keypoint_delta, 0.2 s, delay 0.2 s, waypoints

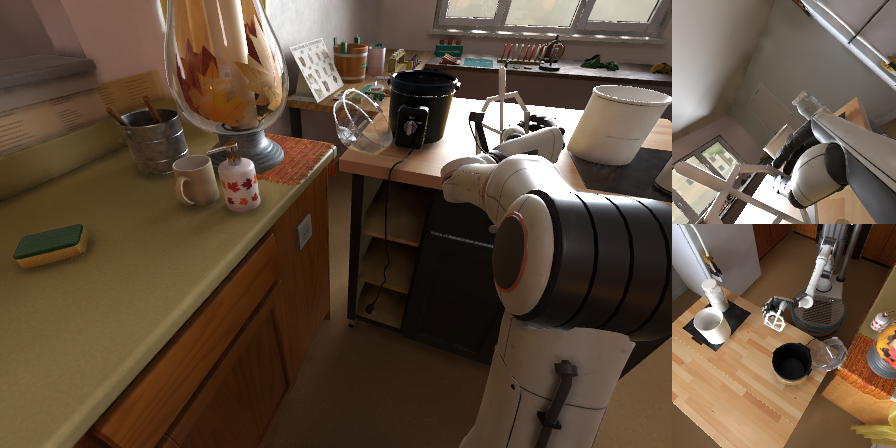R 471 266 736, 36 1 93, 92 -20 -35, 8, tips 20 50 176, 33 78 178, 9 80 179, -14 60 80, -31 59 72. Base. Head 0 38. Camera 1314, 0 62 79, 100 0 0

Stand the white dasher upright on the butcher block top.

R511527495509498497495508502t502511497i499494498m500493497r500500500l501500500 B500500500 E497501
